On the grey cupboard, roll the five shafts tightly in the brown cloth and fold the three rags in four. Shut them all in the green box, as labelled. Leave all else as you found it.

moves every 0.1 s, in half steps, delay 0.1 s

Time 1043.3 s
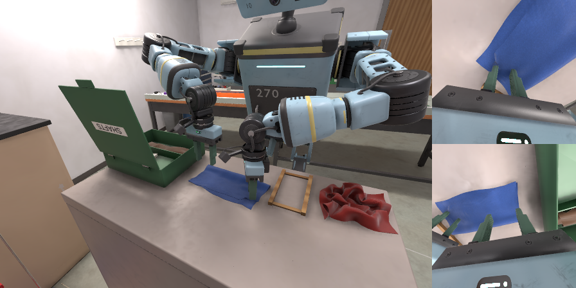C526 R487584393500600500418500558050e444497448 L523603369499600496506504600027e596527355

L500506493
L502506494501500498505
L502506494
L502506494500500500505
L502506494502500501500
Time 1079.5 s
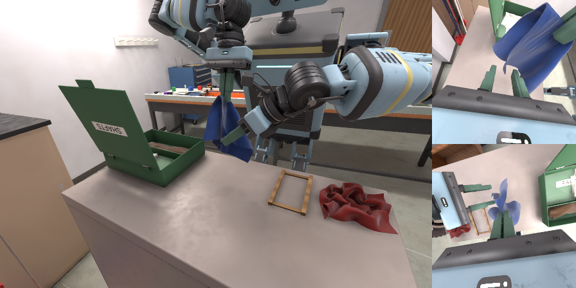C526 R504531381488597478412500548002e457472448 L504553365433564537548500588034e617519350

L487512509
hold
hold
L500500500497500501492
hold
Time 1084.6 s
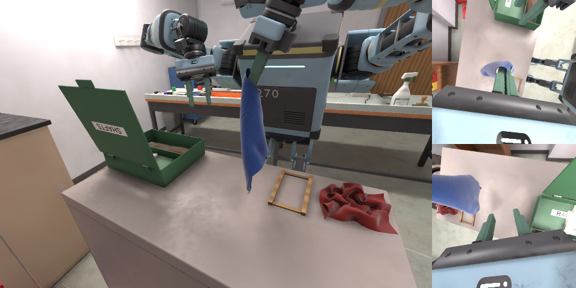C526 R485536392510589456401511499040e434489478 L520518368468593517547500588002e613482358

R493526503488472497500e488528530 L502496501498500496500
R493524503489472498500 L502496501498500496500
R492524505490474496500 L500494500498500496500
R492526505489474495500 L500496500497500493500
R491524504488472497500 L502496501
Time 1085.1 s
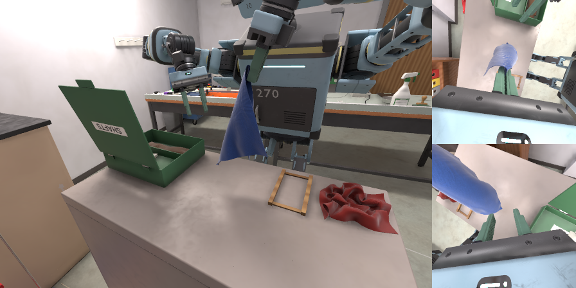C526 R484543393523584452404512475040e431496485 L520516368471595515547500588002e611481359

R491524504488472497500 L499494502498500496500
R492524505488472497500 L500494500496500495500
R491526506488472497500 L502496501496500495500
R491526504488472497500 L501496503498500496500
R492524502488472497500 L499496502499500494500
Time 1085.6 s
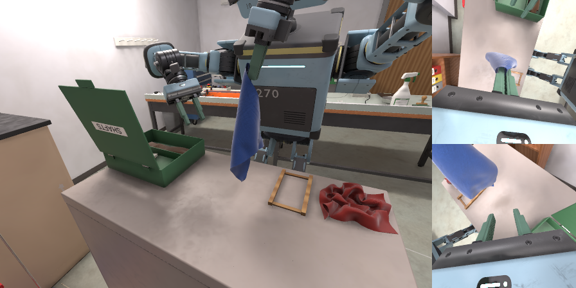C526 R481550394541577451416510447040e429507493 L520515369476596512547500588002e608478360

R492524505488472497500 L500496500499500494500
R492526505488472497500 L500496500498500496500
R492526505488472497500 L502494501496500495500
R492524505488474497500 L502494501496500495500e492486509
R491526506488474497500 L500496500498500496500e490488508
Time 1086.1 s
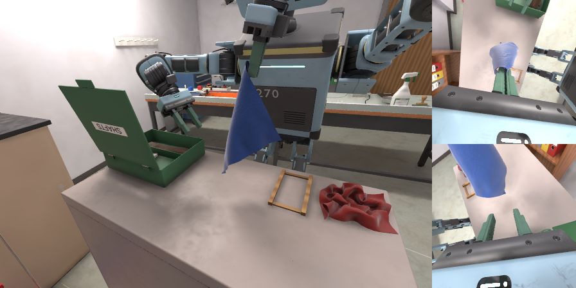C526 R479557396556570455433505426040e429513495 L520514369481598510547500588002e606476362

R492526505488472497500 L500496500499500494500e490490508
R493526503489472498500 L502496501499500494500e491492506
R493522503490474496500 L501496503498500496500
R496514502492484497500
R499506502 L500500500498500499500
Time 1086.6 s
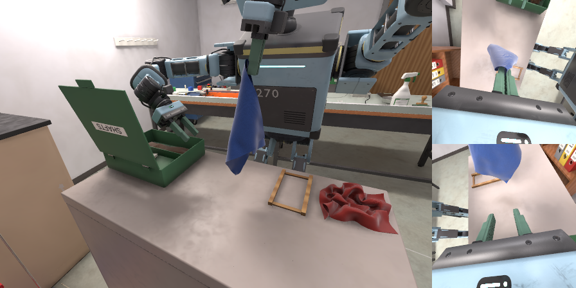C526 R477563397567564463452499412040e429518493 L520513369485598509547500588002e604474363

hold
hold
hold
hold
hold
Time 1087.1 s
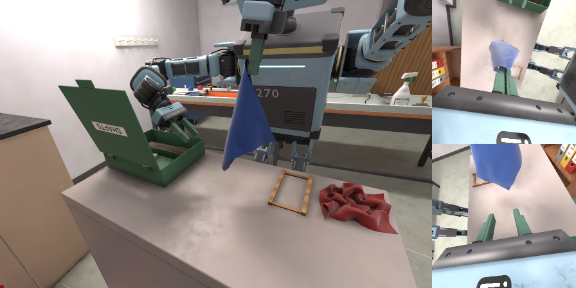C526 R477563397567564462452499412040e429518493 L520513369485599508547500588002e604474364

hold
hold
hold
hold
hold
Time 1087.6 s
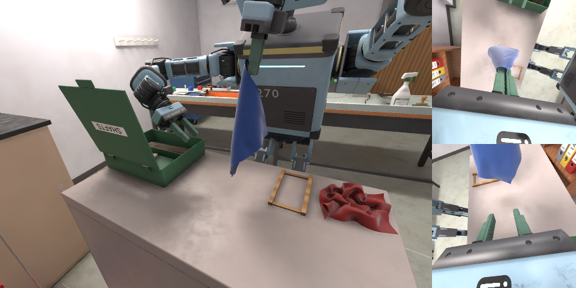C526 R477563397567564462452499412040e429518493 L521513369485599508547500588002e604474364

hold
hold
hold
hold
hold
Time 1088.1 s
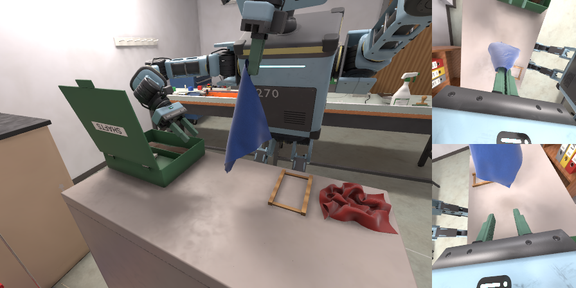C526 R477563397567564462452499412040e429518493 L521513369485599508547500588002e604474364

hold
hold
hold
hold
hold
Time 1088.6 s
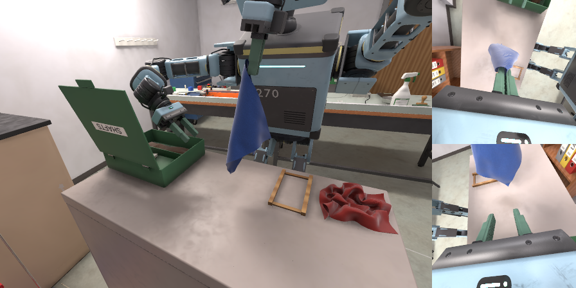C526 R477563397567564462452499412040e429518493 L521513369485599508547500588002e604474364

hold
hold
hold
hold
hold
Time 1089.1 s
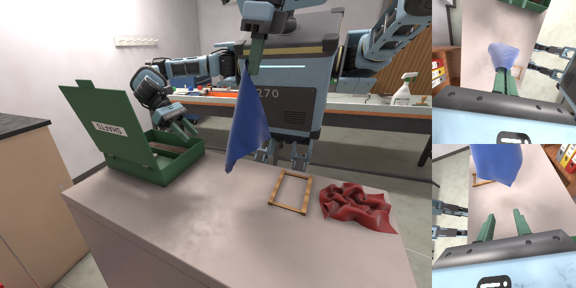C526 R477563397567564462452499412040e429518493 L521513369485599508547500588002e604474364

hold
hold
hold
hold
hold
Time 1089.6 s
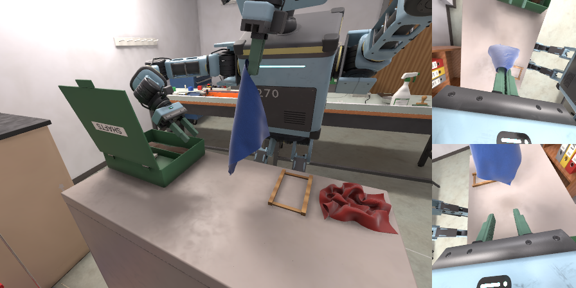C526 R477563397567564462452499412040e429518493 L521513369485599508547500588002e604474364

hold
hold
hold
hold
hold
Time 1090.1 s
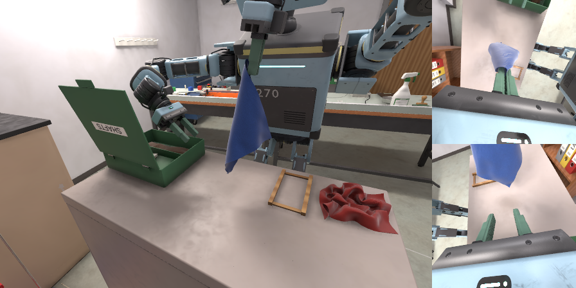C526 R477563397567564462452499412040e429518493 L521513369485599508547500588002e604474364

hold
hold
hold
hold
hold
hold
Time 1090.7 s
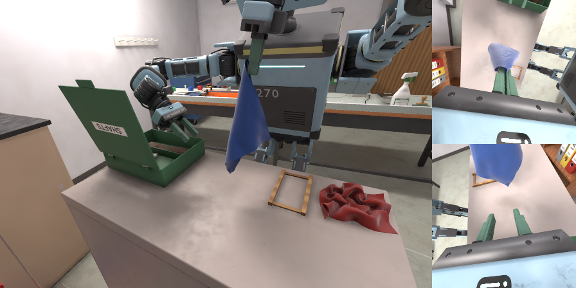C526 R477563397567564462452499412040e429518493 L521513369485599508547500588002e604474364

hold
hold
hold
hold
hold
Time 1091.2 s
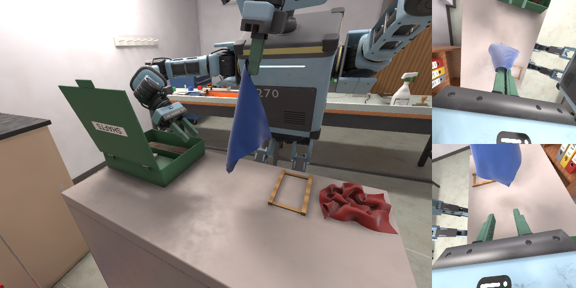C526 R477563397567564462452499412040e429518493 L521513369485599508547500588002e604474364

hold
hold
hold
hold
hold
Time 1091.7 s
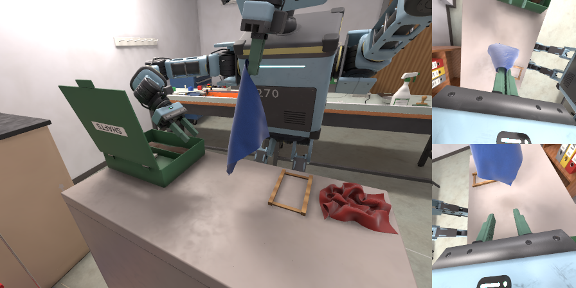C526 R477563397567564462452499412040e429518493 L521513369485599508547500588002e604474364

hold
R500498500 L500500500500490500500
R500496500499498497503 L503500499500480500500
R501496498499498494500 L504500498500478500500
R503498499499500494500 L504500498500478500500
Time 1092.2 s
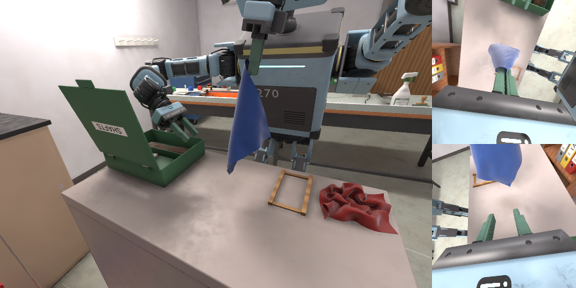C526 R477562396568563463453499412043e429518493 L521513369484599507539500592002e605473364

R502498501498500496500 L501500498500478500500
R500496500498500496500 L501498498500478500500
R501496498498500496500 L503498499500478500500
R501496498498500496500 L503500499500476500500
R500496500499500494503 L503502499500476500500e506488506
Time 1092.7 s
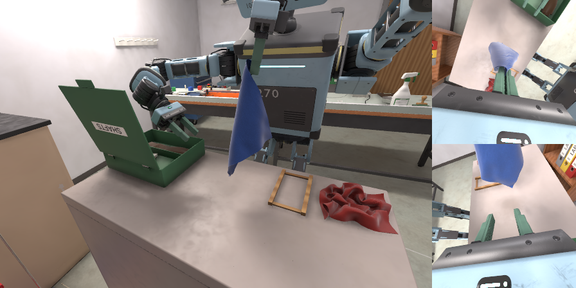C526 R478562396571559462453499412043e429519493 L521513369483599503519500598002e606472364

R500496500499500494500 L501500498500478500500
R500496500498500496500 L501498498500478500500
R501496498498500496500 L503500499500478500500
R503496499498500496500 L504500498500478500500
R503496499498500496503 L504500498500476500500
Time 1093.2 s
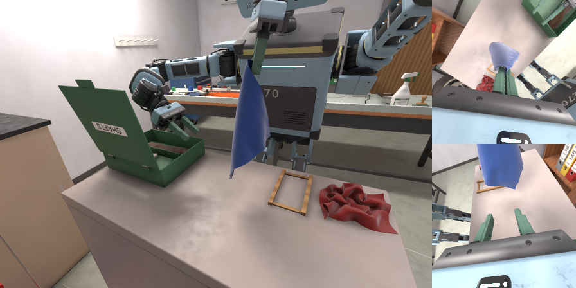C526 R478560396573555461453500412046e429520494 L522513368483599500497500600002e608469366

R500496500498500496500 L503500499500476500500
R500498500499500494500 L501500498500478500500e504486509
R500498500499500494500 L501500498500478500500
R503496499498500496500 L503500499500480500500
L502500501500488500500
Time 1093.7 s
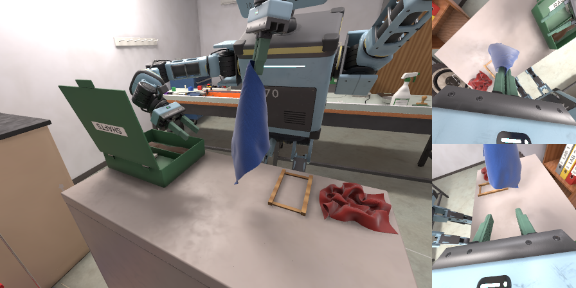C526 R478559396576552460453500412049e429521494 L523513368483599496475500597002e608466368

hold
hold
hold
hold
hold
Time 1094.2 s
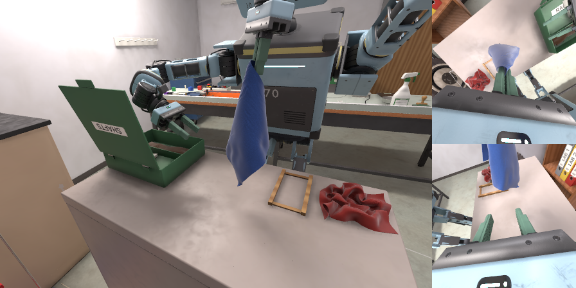C526 R478559396576551459453500412049e429521494 L523513368483599496472500596002e608466368

hold
hold
hold
hold
hold
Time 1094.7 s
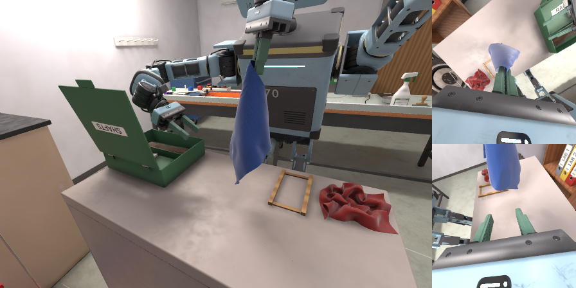C526 R478559396576551459453500412049e429521494 L523513368483599496472500596002e608466368

hold
hold
hold
hold
hold
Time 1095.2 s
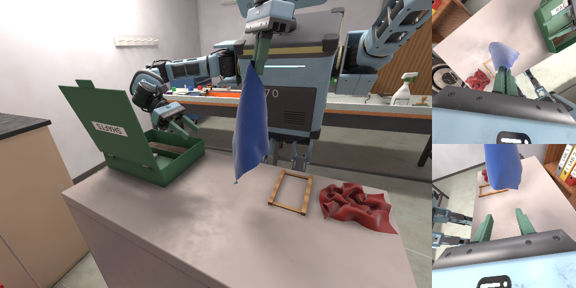C526 R478559396576551459453500412049e429521494 L523513368483599496472500596002e608466368

hold
hold
hold
hold
hold
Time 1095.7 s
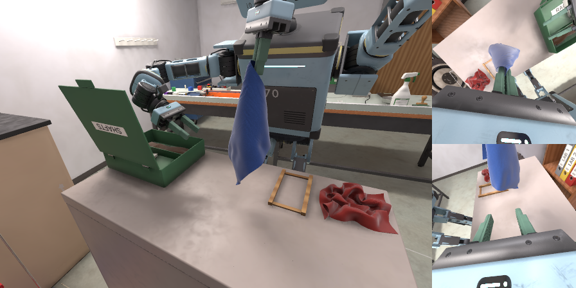C526 R478559396576551459453500412049e429521494 L523513368483599496472500596002e608466368

hold
hold
hold
hold
hold
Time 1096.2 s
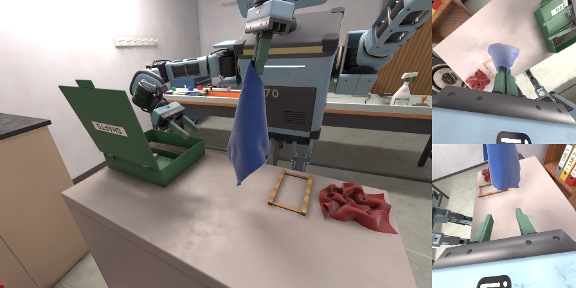C526 R478559396576551459453500412049e429521494 L523513368483599496472500596002e608466368

hold
hold
hold
hold
hold
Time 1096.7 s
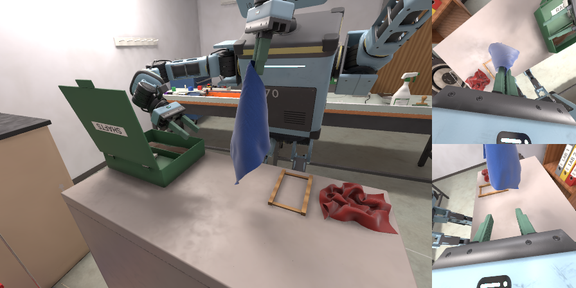C526 R478559396576551459453500412049e429521494 L523513368483599496472500596002e608466368

hold
hold
hold
hold
L501500498507492504500
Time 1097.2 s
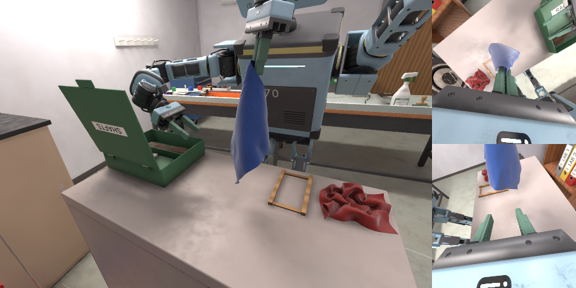C526 R478559396576551459453500412049e429521494 L523513368483599496472500596002e608466368

L503502499516484508500
L504502500520482510500
L503502502520482510500
L502502501520482510500
L502502501520482510500
